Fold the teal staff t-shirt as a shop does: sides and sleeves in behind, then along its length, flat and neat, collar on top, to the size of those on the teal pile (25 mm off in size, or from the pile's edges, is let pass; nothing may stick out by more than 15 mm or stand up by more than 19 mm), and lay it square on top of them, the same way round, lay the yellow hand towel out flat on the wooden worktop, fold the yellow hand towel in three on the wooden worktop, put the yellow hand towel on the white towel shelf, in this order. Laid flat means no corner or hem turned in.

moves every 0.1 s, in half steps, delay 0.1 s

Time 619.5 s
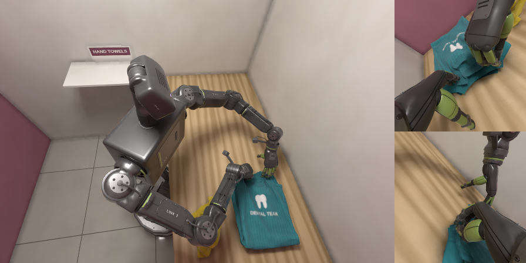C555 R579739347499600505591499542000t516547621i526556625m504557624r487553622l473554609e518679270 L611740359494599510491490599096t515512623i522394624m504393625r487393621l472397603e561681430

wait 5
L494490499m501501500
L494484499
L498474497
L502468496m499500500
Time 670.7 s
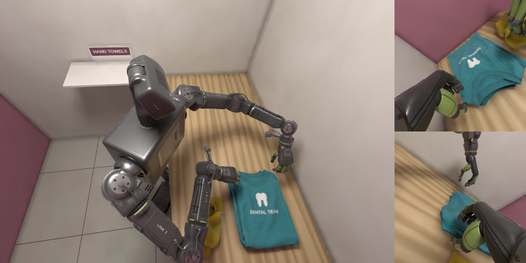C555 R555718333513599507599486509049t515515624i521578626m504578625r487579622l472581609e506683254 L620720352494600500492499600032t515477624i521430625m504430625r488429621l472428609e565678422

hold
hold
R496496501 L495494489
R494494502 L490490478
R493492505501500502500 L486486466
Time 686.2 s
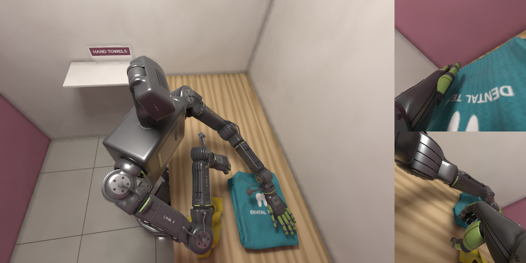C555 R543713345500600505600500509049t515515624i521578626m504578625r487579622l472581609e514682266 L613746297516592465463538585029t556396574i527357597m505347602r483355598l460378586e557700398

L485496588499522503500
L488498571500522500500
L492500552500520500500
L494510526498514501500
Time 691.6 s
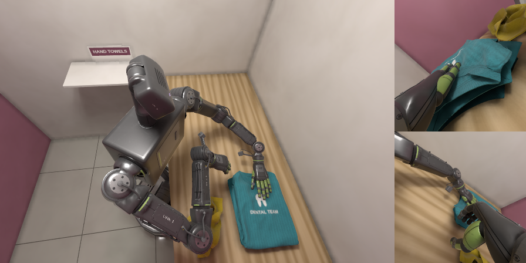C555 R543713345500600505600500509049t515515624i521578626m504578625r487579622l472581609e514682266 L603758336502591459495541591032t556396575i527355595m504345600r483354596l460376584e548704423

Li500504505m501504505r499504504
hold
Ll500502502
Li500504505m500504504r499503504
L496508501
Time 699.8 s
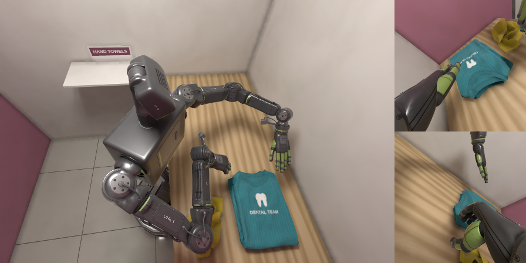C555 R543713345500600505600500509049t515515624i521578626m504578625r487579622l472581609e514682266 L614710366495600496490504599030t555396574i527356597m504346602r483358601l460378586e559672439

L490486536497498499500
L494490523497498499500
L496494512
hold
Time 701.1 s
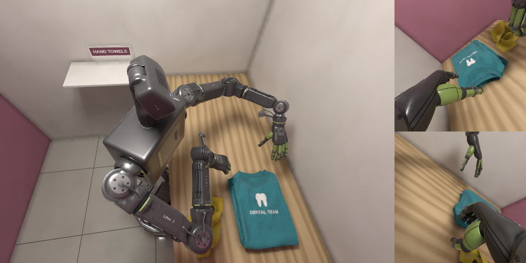C555 R543713345500600505600500509049t515515624i521578626m504578625r487579622l472581609e514682266 L613708372495600494488506599094t530499626i521392623m504390625r487388620l470391599e556671444

Lt481521497r501507502l503505504
Lt491508497l502503502
hold
Ll501501501
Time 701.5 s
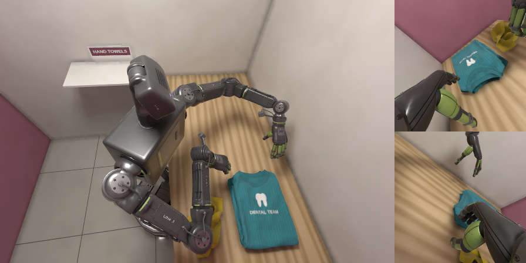C555 R543713345500600505600500509049t515515624i521578626m504578625r487579622l472581609e514682266 L613708372495600494488506599096t517511623i521394624m504393625r488393621l472395602e556671444

R502498499t500489500i500512500m500512500r500512500l501508500 L497502495503500501500t498501500
R511498498499498503500t500477500i500523500m500524500r500523500l500517496 L499510491
R523500494499498506500t500474499i500525499m500526500r500526500l500519494 L501518484504502499500
R533504495498496508500i500516498 L504528481507502500500
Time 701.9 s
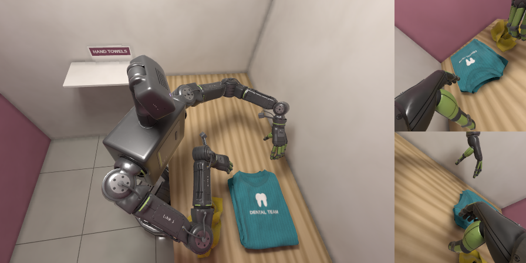C555 R546714345498600505600502510090t515495625i521600626m504599626r487599622l472596606e514682265 L614711371495600496489504599096t515512623i521394624m504394625r488393621l472396602e557672442

R540510495500494510500i500506498l500507497 L503534476510502500500
R547514494501494512500l500503499 L504540473513502501500
R547518494499494513500l500503499 L504542473513502501500
R544522497498494511500 L503542479513502501500
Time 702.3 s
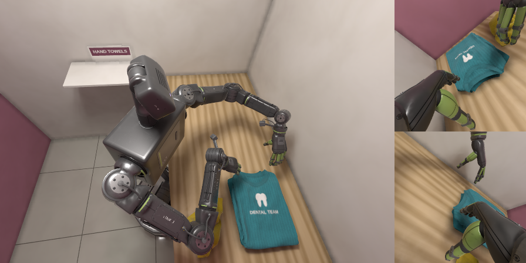C555 R556717344488599504598512514096t515488623i521602626m504606626r487606622l472603603e515681266 L615720366494600505490495599096t515512623i521394624m504394625r488393621l472396602e561675435

R540526499498494511500 L500538486510502500500e512506475
R537530501498496508500 L499536491507502500500
R533536502499498506500 L497534495
R527542501499500506500 L496534498
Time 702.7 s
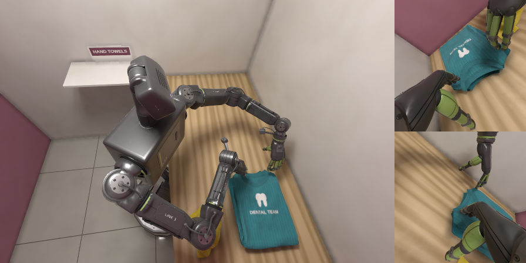C555 R564724344480598502597519517096t515488623i521601626m504606626r487606622l472604602e517682270 L616729364493599510492489599096t515512623i521394624m504394625r488393621l472396602e562677431

R518542502 L496530498
R507538500e498510508 L498530497
R499532498 L497528499
R499522498 L497522499
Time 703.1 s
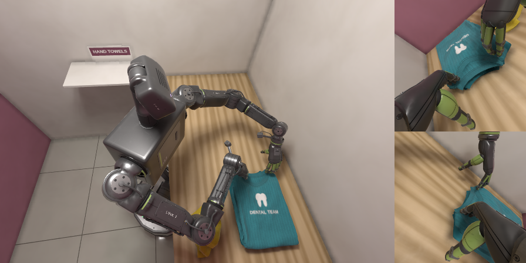C555 R567734344479598501596521517096t515488623i521601626m504606626r487606622l472604602e516684272 L616737364493599510492489599096t515512623i521394624m504394625r488393621l472396602e562680430

R497514499 L497512499
L497504499
hold
hold
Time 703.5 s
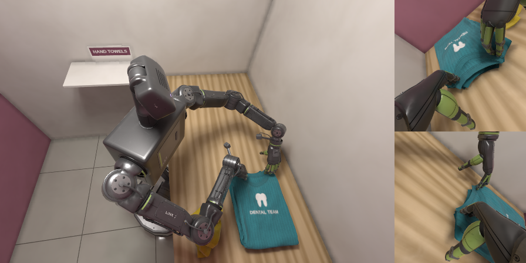C555 R567735344479598502596521517096t515488623i521601626m504606626r487606622l472604602e516685272 L616738364494599510492489599096t515512623i521394624m504394625r488393621l472396602e561680429

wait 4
R497500499 L497498499
R497502499 L497500499
R497504499 L497502499
L496502498
R497502499
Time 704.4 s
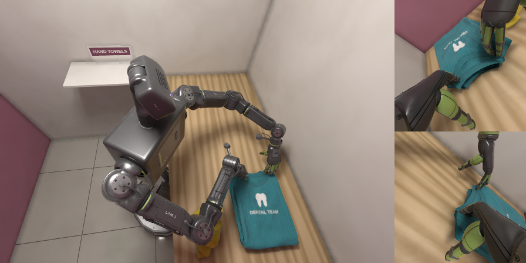C555 R567736344479598502596521517096t515488623i521601626m504606626r487606622l472604602e515686272 L615739364494599510492489599096t515512623i521394624m504394625r488393621l472396602e561681429

R497502499 L497500499
R497504499 L497502499
hold
R497502499 L499500498
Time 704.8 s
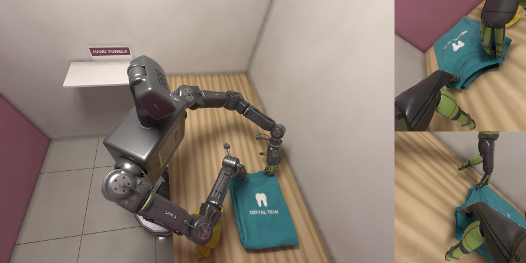C555 R567737344479598502596521517096t515488623i521601626m504606626r487606622l472604602e515686272 L615740364494599510492489599096t515512623i521394624m504394625r488393621l472396602e561681429

R497502499 L499500498
R497502499 L497502499
R497502499
R497504499
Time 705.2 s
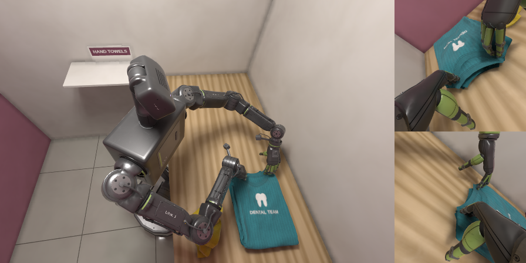C555 R567738344479598502596520517096t515488623i521601626m504606625r487606622l472604602e515687272 L615740363494599510492490599096t515512623i521394624m504394625r488393621l472396602e561681429

hold
R496504498
hold
Rm501501500 Lm499499500
hold
Rm501502500
hold
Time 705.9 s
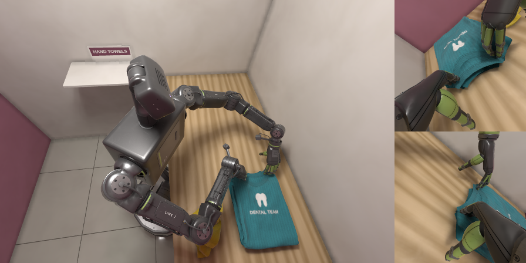C555 R567738344480598502597519517096t515488623i521602626m504606625r487606622l472604602e515687272 L615740363494599510492490599096t515512623i521394624m504394625r488393621l472396602e561681429

hold
R498502497 L498500497
R498502494 L498500494
R499502491 L498502494
R498502489 L499502491m500497500
R497502488m499502500 L499502491
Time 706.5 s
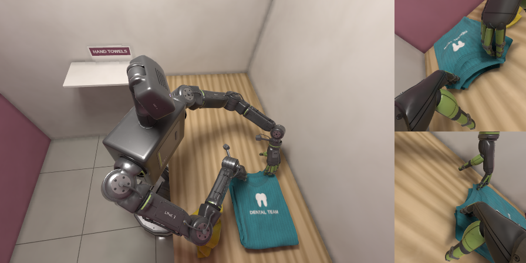C555 R567738344480598502597520517096t515488623i521602625m506606625r487606622l472604602e515687271 L616740362494599510492490599096t515512623i521394624m504396625r488393621l472396602e561682428

R498502487m498502500 L499500491
R499504488 L498500489m500495499
R499504488m497501500 L498502489
R498502487 L497502492
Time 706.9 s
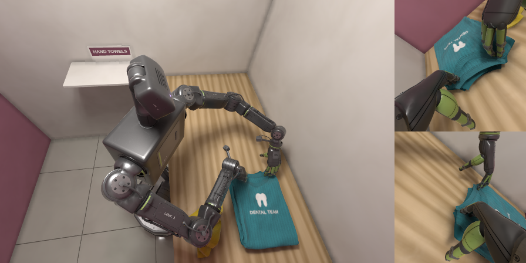C555 R567738342480598502597519518096t515488623i521602625m506607625r487606622l472604602e514687270 L616740361494599510492490599096t515512623i521394624m504395625r488393621l472396602e562682427

R498502487 L497500492m499496500
Rm497500501 L497500492m499495500
L497502495
R498504494m497499501
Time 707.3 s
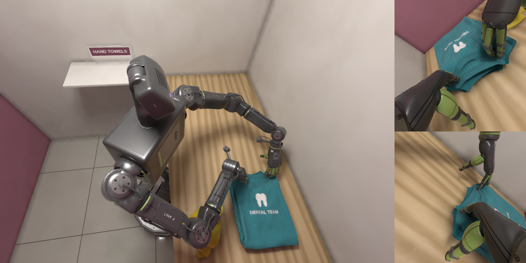C555 R568738341480598502597519518096t515488623i521602625m504607625r487606622l472604602e514687269 L616740360494599510492490599096t515512623i521394624m504393625r488393621l472396602e562682426

hold
Rm497499500
Lm500497499
Rm498499500
hold
Rm498498501 Lm500498500
hold
hold
hold
Rm499498501
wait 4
Lm500499501
hold
Rm499498500
hold
hold
hold
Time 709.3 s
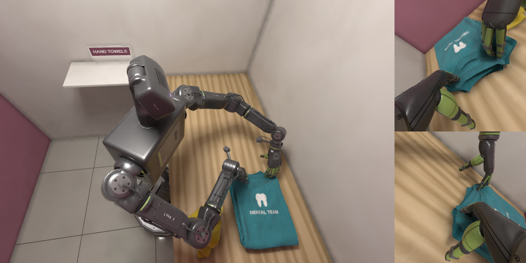C555 R568738341480598502597519518096t515488623i521602625m504607625r487606622l472604602e514687269 L616740360494599509491490599096t515512623i521394624m504393625r488393621l472396602e562682426

Rm499497501 Lm500499500
hold
Lm500499499
hold
hold
Rm498497501
hold
hold
Lm500500501
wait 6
Rm499497502
hold
hold
Rm499497501
hold
R495504496m499497500 L496500501
R495496496 L496494501
R495488496 L496484501m501501500
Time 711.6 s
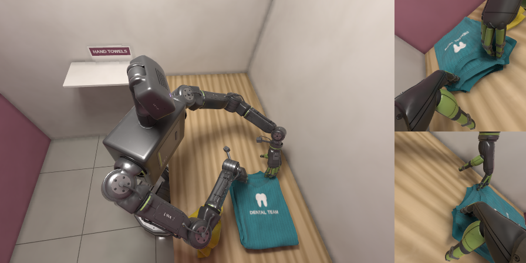C555 R568738341480598502597519517096t515488623i521603625m503605626r487606622l472604602e514687269 L616740360494599510492490599096t515512623i521394624m504393625r488393621l472396602e562682426

R497474495 L497472499
R496462498500502500500m501501499 L497462499m500501500
R487452499501504494500m501502499 L496452508497500499500
R474448498502506489500m501503499 L496446515494500499500
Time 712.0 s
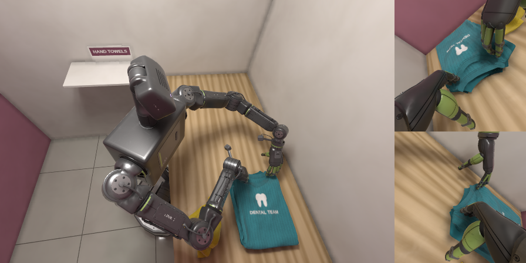C555 R567731340481598502597519516096t515488623i521603625m504604625r487606622l472604602e515684268 L616733360494599509492490599096t515512623i521394624m504394625r488393621l472396602e562679428

R468450495501506487500 L497450521494500499500
R463456496502506489500m500501500 L498456526493500500500
R457462498502506489500 L499462530493500500500
R453468498500506490500e494494485 L498468533494500499500
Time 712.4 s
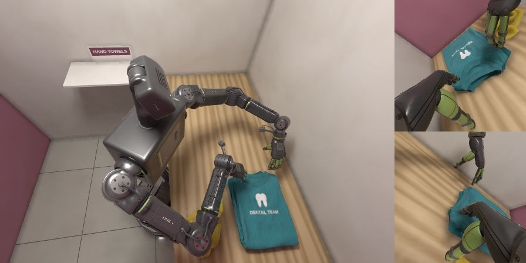C555 R560721340491599504599509511096t515488623i521603625m504606625r487606622l472604602e513683264 L616723366494600504492496600096t515512623i521394624m504394625r488393621l472396602e561676434

R453476498502504492500e496494491 L498474533496500501500
R457480498502504492500 L499480530496500501500
R464486498501504494500 L498486526497500499500
R473490499501502497500 L498490518
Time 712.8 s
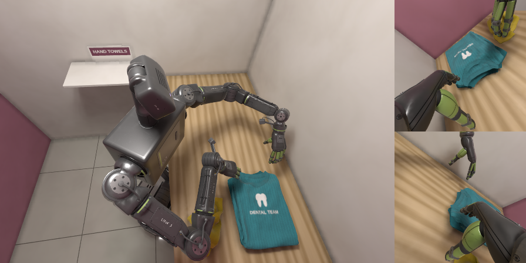C555 R550716340498600505600502507096t515488623i521603625m504606625r487606622l472604602e512683261 L616719373495600501492499600096t515512623i521394624m504394625r488393621l472396602e559674439

R483496500 L497494509
hold
hold
hold
hold
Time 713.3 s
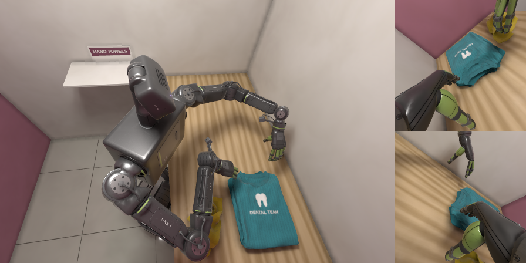C555 R549716340497600505600502507096t515488623i521604625m504606625r487606622l472604602e511683261 L616719374494600501492499600096t515512623i521394624m504394625r488393621l472396602e558674440

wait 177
Lt501499500i500499500
Lt523485503i501491496m500495499r500499500
Lt552456494i503480490m500483497r499490497l499498498
Lt559426475i505465475m500467489r497478490l496495496
Lt532410456i505468474m500461480r496472484l491487490
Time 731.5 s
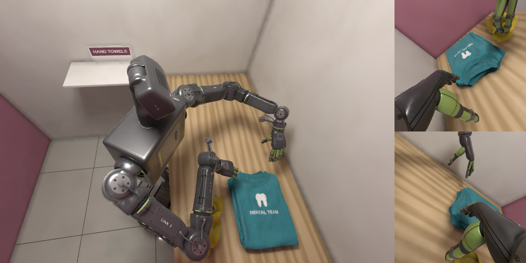C555 R549716340497600505600502507096t515488623i521604625m504606625r487606622l472604602e511683261 L616719374495600501492499600090t552488624i522383619m504383624r487387620l472396602e558674440

Lt492422456i503481482m500475484r496474481l489482484
Lt477452472m500489491l491484484
Lt484481488m500493493r499492492l496493492
Lt491494497i501497496m500495495r499496496l499497496
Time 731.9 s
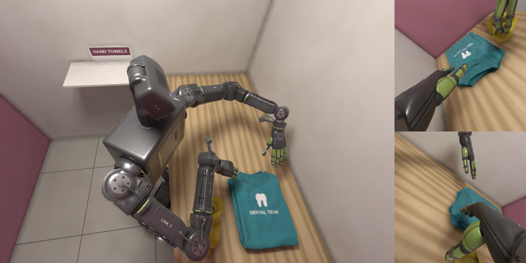C555 R549716340497600505600502507096t515488623i521604625m504606625r487606622l472604602e511683261 L616719374494600501492499600028t560398575i526360601m504350606r483357600l461379588e558674440

Lt496498500l499498497
hold
Lt498499499
Lt499499499
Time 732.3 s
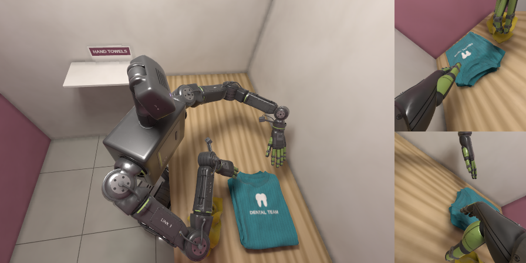C555 R549716340497600505600502507096t515488623i521604625m504606625r487606622l472604602e511683261 L616719374495600501492499600028t555396575i527360601m504347602r482355598l460379588e558674440

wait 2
L499500491497500499500
L498504479494500499500
L497508468493500497500
L499514460491498497500
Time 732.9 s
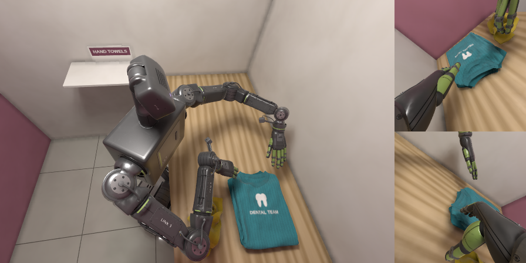C555 R549716340497600505600502507096t515488623i521604625m504606625r487606622l472604602e511683261 L616720371495600498492501600028t556396574i527360601m504347602r482355598l460379588e559675438

L499520450488498496500
L500526444487498495500
L500530444485500493500
L500532447484500494500e500526476
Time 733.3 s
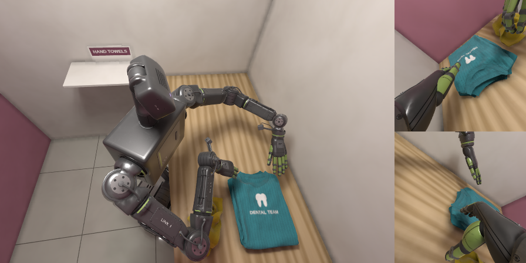C555 R549716340497600505600502507096t515488623i521604625m504606625r487606622l472604602e511683261 L617725360498599489490511599028t556396574i527360601m504347602r482355598l460379588e559681433

L499534450484498494500e500526476
L499536450484498494500
L498540451482498495500
L499542452481498496500
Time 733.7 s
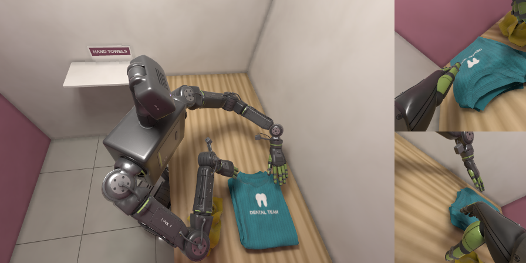C555 R549716340497600505600502507096t515488623i521604625m504606625r487606622l472604602e511683261 L618733348502597477490523597028t556396574i527360601m504347602r482355598l460379588e558688428

L500546457481498496500
L498550462481498496500
L499548477486498497500
L498542489492498498500
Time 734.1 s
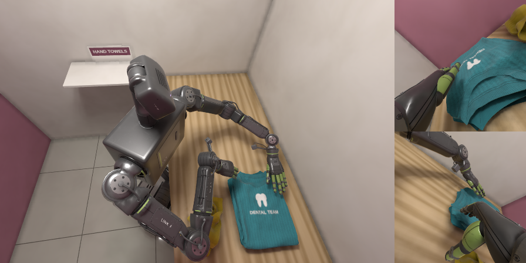C555 R549716340497600505600502507096t515488623i521604625m504606625r487606622l472604602e511683261 L618744339504593463489537592028t555396574i527360601m504347602r482355598l460379588e555697420

L496532498
L496526501
L497520499
L499520498
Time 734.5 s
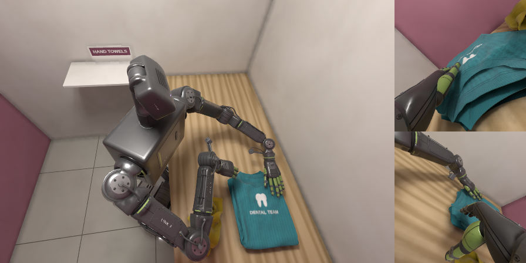C555 R549716340497600505600502507096t515488623i521604625m504606625r487606622l472604602e511683261 L618752338505592461489539591028t555396574i527360601m504347602r482355598l460379588e554700417

L499518498i500497496
L497516499i500497496
L498514501i500496495
L498514501i501496495
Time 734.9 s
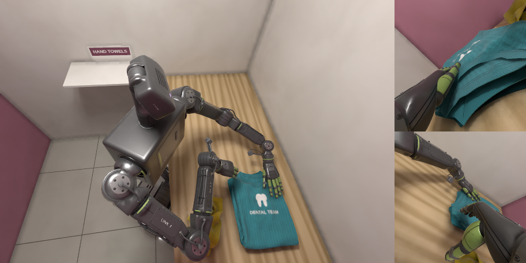C555 R549716340497600505600502507096t515488623i521604625m504606625r487606622l472604602e511683261 L618756338505592461489540591028t555396574i526359600m504347602r482355597l460379588e554701414

L497512499i501498497
L497512499i501498496m500501501r500501500
Li501498496
L496508501i501499496m500502502r500502501
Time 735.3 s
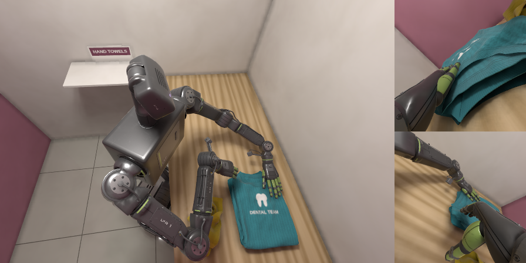C555 R549716340498600505600502507096t515488623i521604625m504606625r487606622l472604602e511683261 L618757338505591459489541591030t555396574i527356596m504345600r482354596l460379588e553701413

Li501498495m500502503r500502502
Li501499495
Li500500498m500503505r500503504
Li500503503m500504505
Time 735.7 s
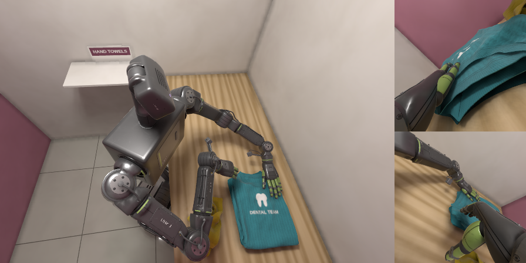C555 R549716340497600505600502507096t515488623i521604625m504606625r487606622l472604602e511683261 L618758338505591460489541591032t555396574i528354591m504345599r482354595l460379588e553702413

Lt501501500i499502505r500504505
Li499502505
Li500500502m500504505
Li499502504m500505505
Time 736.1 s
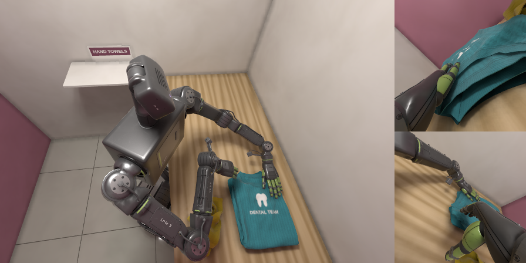C555 R549716340497600505600502507096t515488623i521604625m504606625r487606622l472604602e511683261 L618757338506591459489541590031t556396574i527355594m504345601r483355596l460379588e553702413

Lt500500501i499503504r500504504
hold
Lr500503504
Li500503503m500504505
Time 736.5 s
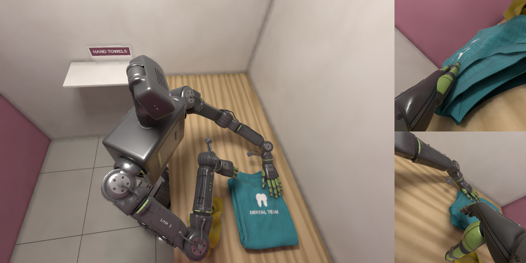C555 R549716340498600505600502507096t515488623i521604625m504606625r487606622l472604602e511683261 L618757338506591459489541590030t556396575i527356596m504346601r482355597l460379588e553702413

L497498502t501501500
L495488503m500505505
L496474501t500501500
L496458501t500499500e512478525
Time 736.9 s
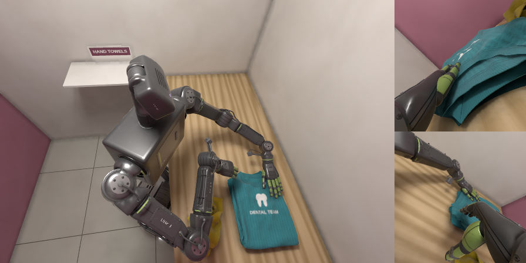C555 R549717340497600505600502507096t515488623i521604625m504606625r487606622l472604602e511683261 L618756338505592460489540591028t556397575i527358598m504349604r482357599l460379588e553701415

L496440505507502500500i500499500m500500501r499500500e517468532
L497428509511502502500i500498498m500497497r500498498
L495430513512500504500m500496496r500498497
L495438518514500503500i500498497
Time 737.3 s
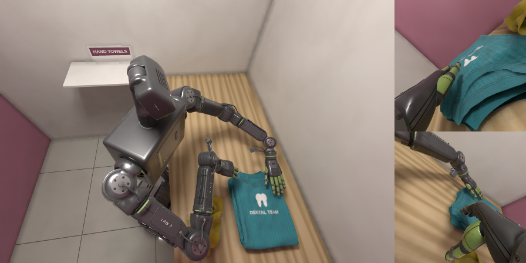C555 R549716340497600505600502507096t515488623i521604625m504606625r487606622l472604602e511683261 L618743340504594466489535593028t556396574i527357598m504349605r482356599l460379587e557693423

L495444525514502503500i500498497
L497448531512502504500r500499499l500498497
L495452539513502505500
L494454545515502504500
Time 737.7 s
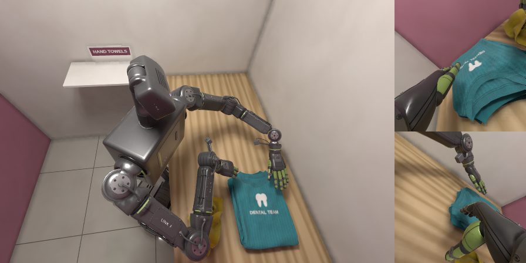C555 R549716340497600505600502507096t515488623i521604625m504606625r487606622l472604602e511683261 L618731348501597477489523597028t556396574i526359600m504347602r482355597l460379587e559686429

L493456553514502503500
L492458559512502504500
L494464565513502505500
L494468569513504505500
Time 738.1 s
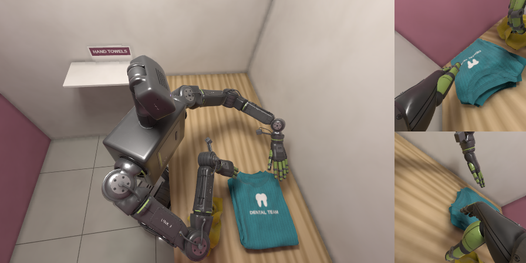C555 R549716340497600505600502507096t515488623i521604625m504606625r487606622l472604602e511683261 L616723359498599485490514598028t556396574i526359600m504347602r482355597l461379588e558679436

L493474568512502504500e493470532
L491482562511502502500e491472530
L493488551508502502500
L493492536507500503500
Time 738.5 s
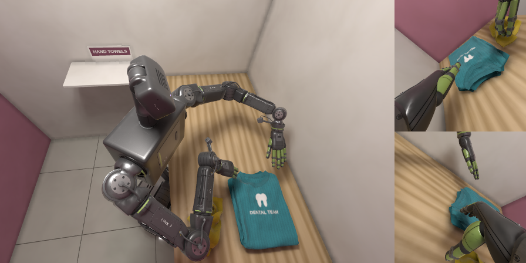C555 R549716340497600505600502507096t515488623i521604625m504606625r487606622l472604602e511683261 L615719374496600494492506600028t556396574i526359600m504347602r482355597l461379588e556673443

L496494519504500502500
L497496507
hold
hold
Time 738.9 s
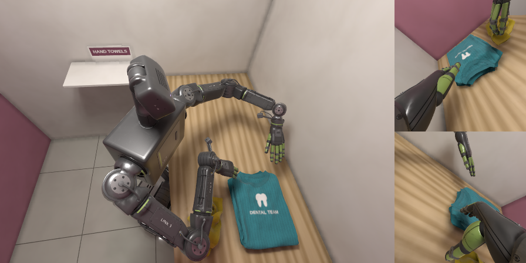C555 R549716340497600505600502507096t515488623i521604625m504606625r487606622l472604602e511683261 L615718378495600496492503600028t556396574i526359600m504347602r482355597l461379588e556673444

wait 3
Lt501501500i500498498l500498498
Lt516514508i499505505m500504504r500501501
Lt523542526i497518515m500518514r502509509l501500500
Lt507571543i495530522m500533520r503517514l504507507
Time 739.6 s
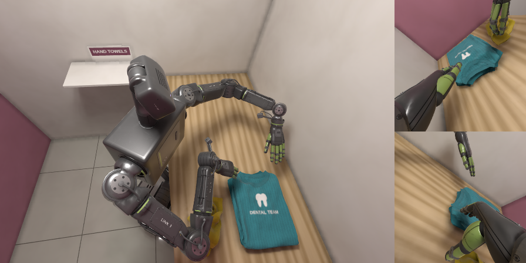C555 R549716340497600505600502507096t515488623i521604625m504606625r487606622l472604602e511683261 L615718378495600496492503600035t570409582i525364605m504352607r483357599l461378586e556673444

Lt466590544i496530519m500535517r504529520l507510510
Lt444579527m500527510r503527516l509511511
Lt453551508m500517504r502519509l507512510
Lt475526497r501511504
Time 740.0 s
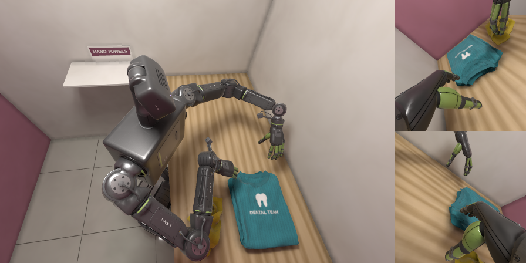C555 R549716340497600505600502507096t515488623i521604625m504606625r487606622l472604602e511683261 L615718378495600496492503600096t528503626i521394624m504390625r487388620l470390598e556673444

Lt488510497
Lt492504499l501501501
hold
hold
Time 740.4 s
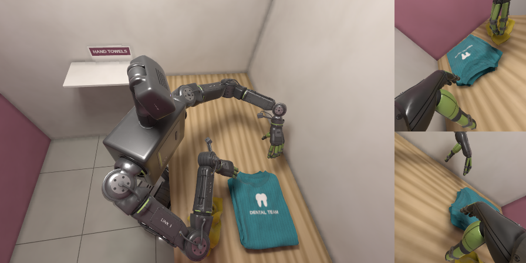C555 R549716340497600505600502507096t515488623i521604625m504606625r487606622l472604602e511683261 L615718378495600496492503600096t515513623i521394624m504394625r487393621l471395602e556673444

hold
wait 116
B499500499
B490500494
B476501484
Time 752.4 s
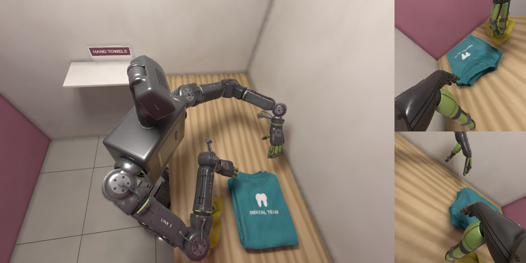C555 R549717340497600505600502507096t515488623i521604625m504606625r487606622l472604602e509683261 L615718378494600496492503600096t515513623i521394624m504394625r487393622l472395602e555673444

B461502474
B451502467
B445502464
R497498499499500498500 B446503464
